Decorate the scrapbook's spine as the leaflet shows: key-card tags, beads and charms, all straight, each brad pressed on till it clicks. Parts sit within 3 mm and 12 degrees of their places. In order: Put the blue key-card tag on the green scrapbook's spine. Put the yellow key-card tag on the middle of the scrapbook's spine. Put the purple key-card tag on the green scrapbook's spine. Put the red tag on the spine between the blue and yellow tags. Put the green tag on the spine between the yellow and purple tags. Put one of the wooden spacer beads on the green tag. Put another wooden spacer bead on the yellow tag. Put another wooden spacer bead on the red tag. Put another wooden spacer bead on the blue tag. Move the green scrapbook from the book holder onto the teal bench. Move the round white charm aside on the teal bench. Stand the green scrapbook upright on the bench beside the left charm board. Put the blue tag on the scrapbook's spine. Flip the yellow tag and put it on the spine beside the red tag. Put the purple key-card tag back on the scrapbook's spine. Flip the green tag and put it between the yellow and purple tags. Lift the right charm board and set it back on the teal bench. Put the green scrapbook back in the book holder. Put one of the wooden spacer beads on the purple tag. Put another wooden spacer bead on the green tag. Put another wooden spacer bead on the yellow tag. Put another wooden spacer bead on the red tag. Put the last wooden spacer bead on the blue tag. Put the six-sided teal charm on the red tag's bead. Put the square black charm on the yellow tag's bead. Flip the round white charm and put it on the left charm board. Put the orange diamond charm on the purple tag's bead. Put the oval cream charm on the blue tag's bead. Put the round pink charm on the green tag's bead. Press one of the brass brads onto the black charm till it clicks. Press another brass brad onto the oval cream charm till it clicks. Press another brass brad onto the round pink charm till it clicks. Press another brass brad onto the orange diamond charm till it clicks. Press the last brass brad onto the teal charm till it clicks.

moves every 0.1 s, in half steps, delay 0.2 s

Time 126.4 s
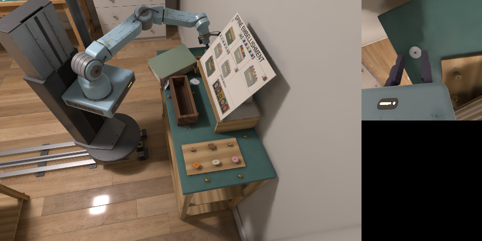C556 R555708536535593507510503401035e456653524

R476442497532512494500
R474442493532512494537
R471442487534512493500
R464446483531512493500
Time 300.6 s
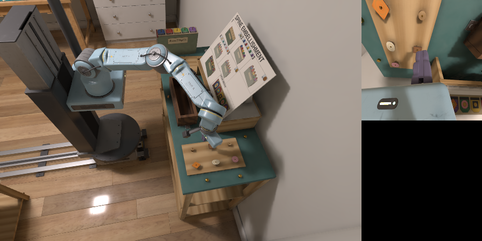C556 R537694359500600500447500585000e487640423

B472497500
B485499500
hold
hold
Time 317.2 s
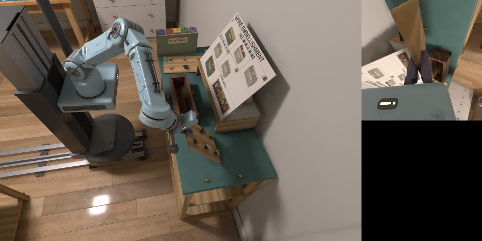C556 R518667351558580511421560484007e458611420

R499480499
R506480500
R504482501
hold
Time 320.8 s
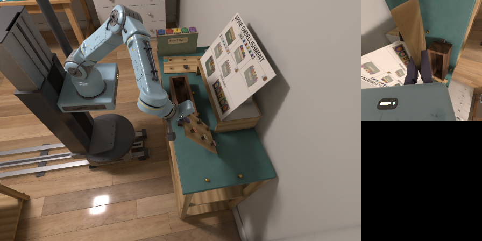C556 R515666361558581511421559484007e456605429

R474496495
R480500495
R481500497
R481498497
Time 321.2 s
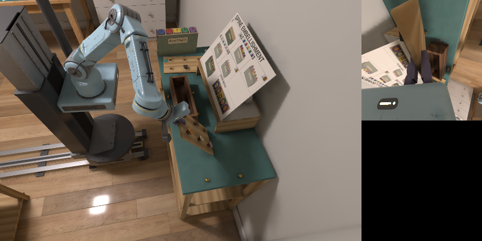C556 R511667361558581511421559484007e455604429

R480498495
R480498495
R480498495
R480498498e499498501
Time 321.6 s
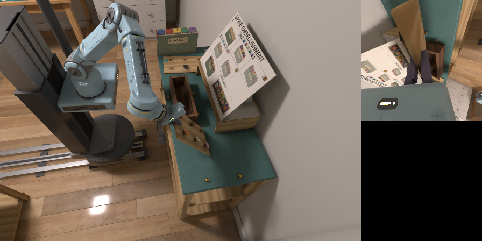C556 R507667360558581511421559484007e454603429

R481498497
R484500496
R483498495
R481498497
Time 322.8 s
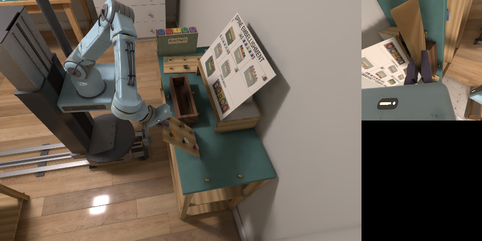C556 R495667358558581511421559484007e450600428

R491498498
R484498496
R480498495
R479500497
R479500497
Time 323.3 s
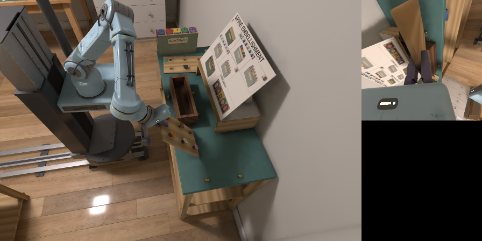C556 R494667357558581511421559484007e450599427

R480498495
R481498497
R481498497
R477498495
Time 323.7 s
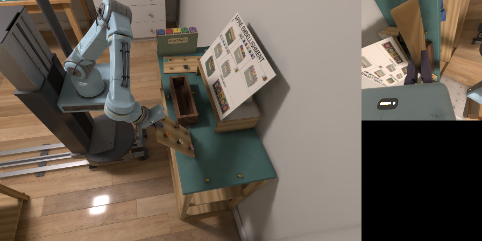C556 R489667356558581511421559484007e448598426

R476496494
R486490498
R499482501
R506480503
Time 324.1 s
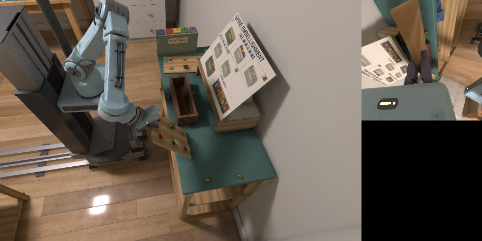C556 R485667355558581511421559484007e447597425

R506482500
R503488500
hold
hold
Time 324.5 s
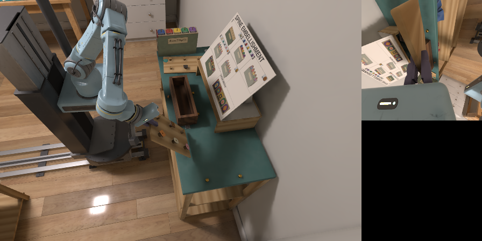C556 R485663355558581511421559484007e445596426

hold
R517496505500500500500
R539492508500500503500e519512512
R560490514499500507500
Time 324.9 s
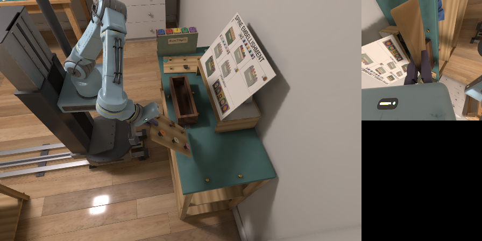C556 R485663355558581511420559484007e445596426

R577486519498500509500
R587484523498500511500
R593484523496500513500
R596484523496500513500
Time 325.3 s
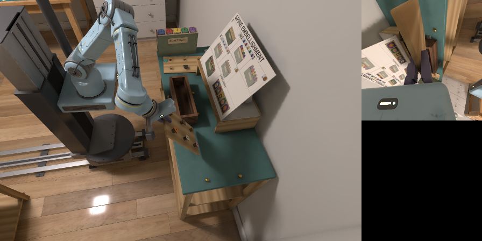C556 R500660359552585510417553484007e450599430

R590484526498500511500
R561486540499500510500
R532490557498500509500
R514490570496500507500
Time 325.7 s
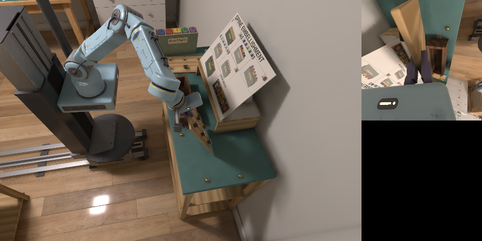C556 R519657364542590508411543483007e457606431

R510492572499500507500e501492558
R509490570500500508500
R507494569498500509500
R508496559499500507500
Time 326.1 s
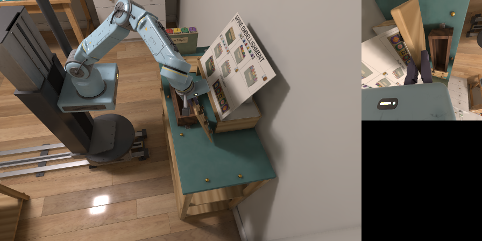C556 R523656379536593507409537482007e458605442

R508498542500500506500
R509502522499500504500
R509506511499498504500
R513512504500498506500
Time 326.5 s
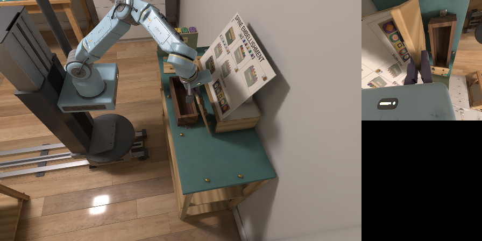C556 R525655391531595506407531482007e458604451

R513512501499500507500
R504504501496500510500
R497494500498500511500
R501482499499500510500
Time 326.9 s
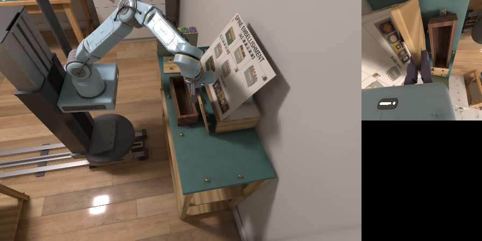C556 R527658392525597505405526481007e460607451

R510474504500500506500
R509474519502500504500
R503478535503500506500
R499484548507500507500
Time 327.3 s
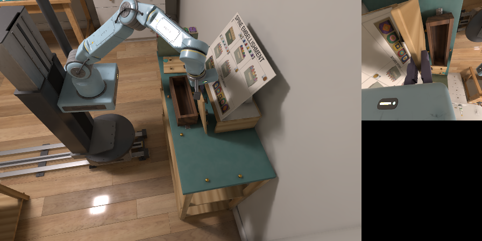C556 R528654392518598504404519481007e461608448

R495490553510500507500
R494492554509500508500
R493492558510500509500
R494492557510498509500
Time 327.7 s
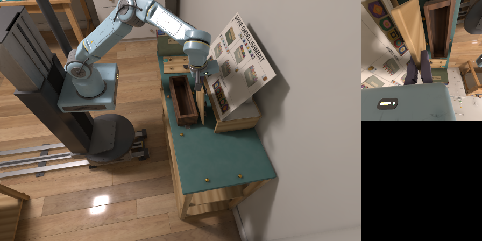C556 R527651403513599510403515482007e460606451

R494494554509498508500
R497496548509500505500
R499498540509500505500
R498502520504500504500
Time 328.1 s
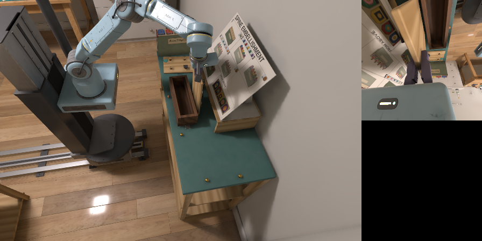C556 R526650415506598517402509482007e458604454

R499508510
hold
hold
R501498499501500501500
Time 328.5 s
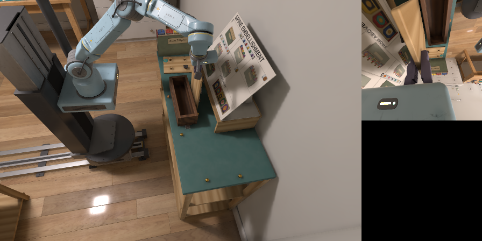C556 R526651420504598519402507482007e457603456

hold
hold
R499508501
R499516499
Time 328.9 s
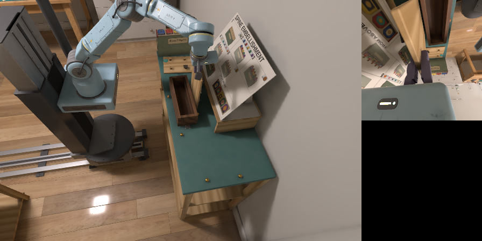C556 R526651419503598520402507482007e457604456

R501512487
R503504479499500499500
R504502484491500498500
R500504500481500497500
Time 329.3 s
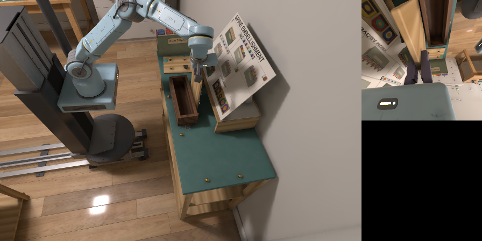C556 R526654418503598520402507482007e458604456

R499510510477500495500
R500512503477500495500e501510555
R505506477484500496500e511514518
R508500453
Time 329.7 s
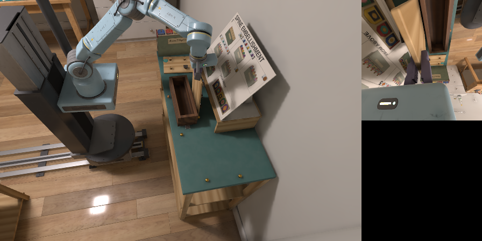C556 R526656417506600506402508481007e458605461

R510500439500500500500
R513498441
R511498453
R505498464
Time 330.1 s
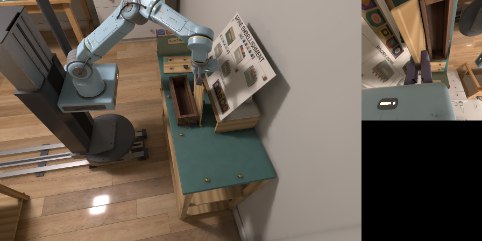C556 R528656407507600502402507481007e461608459

R502488486
R500478503
R497476506
R497482497
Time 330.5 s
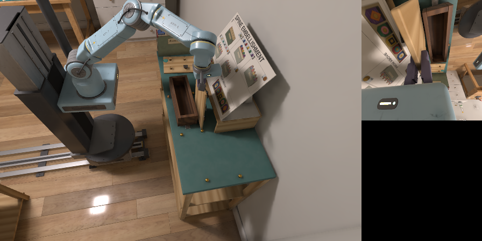C556 R530655401507600502402507481007e463610452

R502492477500500497500
R504498457501500493500
R503502443502500491500
R503500435502500491500
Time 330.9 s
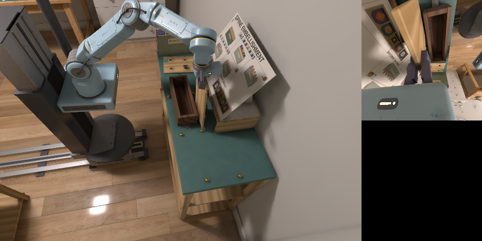C556 R530652399509600501402509481007e463609450

R504502433502500491500
R504502433501500490500
R504502436501500490500
R504504436501500493500
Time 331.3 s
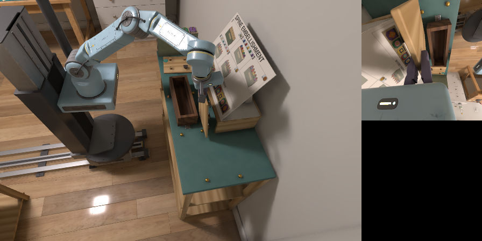C556 R530652384515599503403516481007e464611440

R506504435501500493500
R504504439502500491500
R501508455502500491500
R497514470500500494500
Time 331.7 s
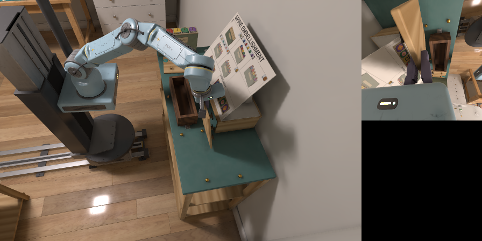C556 R532653370521598504404522481007e464615427

R498518487500500494500
R494520495
R476512497500500497500
R460502493501500496500
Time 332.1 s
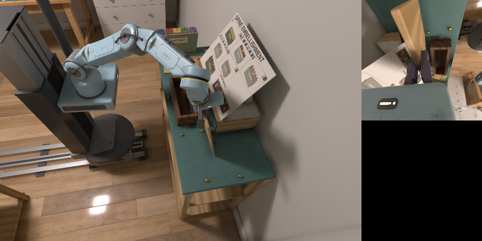C556 R531657364526597505405526481007e464618422

R449498491
R446500488501500496500
R444500490
R446498491500500497500
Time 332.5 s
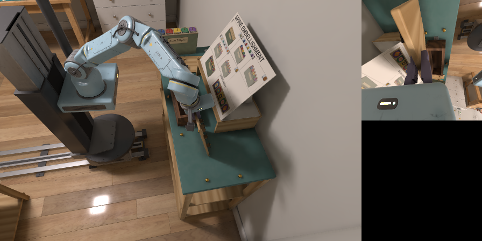C556 R522658363528596505406529481007e462613426

R454500491e489484512
R466498493e493490507
R484490496e493492502
R497480500501500499500e494494497
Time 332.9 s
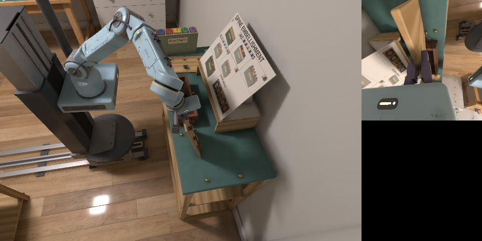C556 R512659361530595505406530481007e459608430

R504480501e496496496
R504482501
R503488500
hold
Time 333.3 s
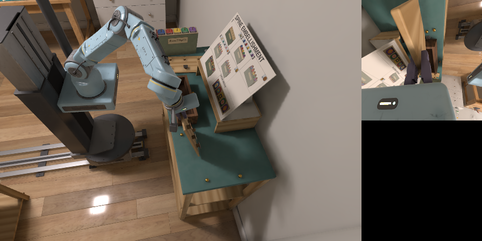C556 R511655361530595506407530482007e458606430

hold
hold
R517500505500500497500
R537500512
R557500517
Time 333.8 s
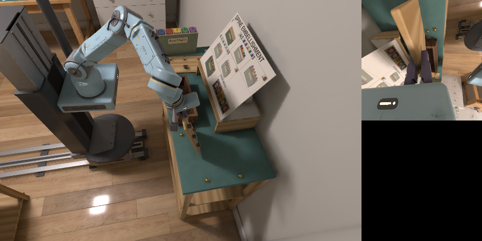C556 R511654361530595506407530482007e457606429

R565498521
R553498534
R531498550500500497500
R508496559
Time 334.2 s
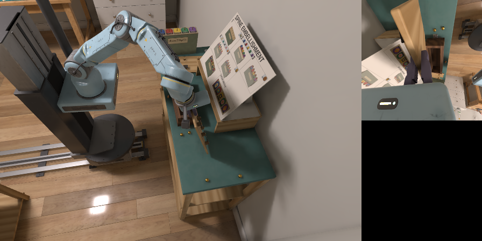C556 R522655364531595506407531482007e461610428

R494498565
R489498568
R489496568501500501500
R490498567
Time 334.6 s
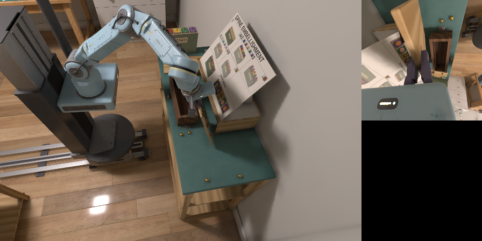C556 R526655376532595506407532482007e460608438

R493498567
R492498568
R492498568499500501500
R492498568e483490557
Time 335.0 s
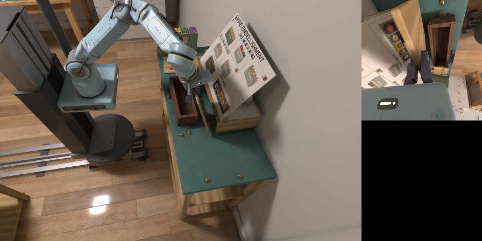C556 R524655391531595506407531482007e457603451

R495498568
R493498567501500501500
R492496565500500503500
R493498567
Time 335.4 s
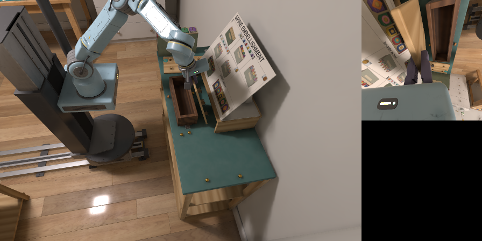C556 R522655406530595505407530481007e452600464

R494498565
R494498560501500501500
R496498545500500503500
R500504527
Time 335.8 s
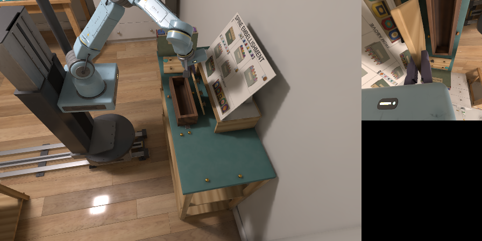C556 R521654421529596505406529481007e447598474

R502510513
R504514504500500500500
R504516501500500503500
R496510499
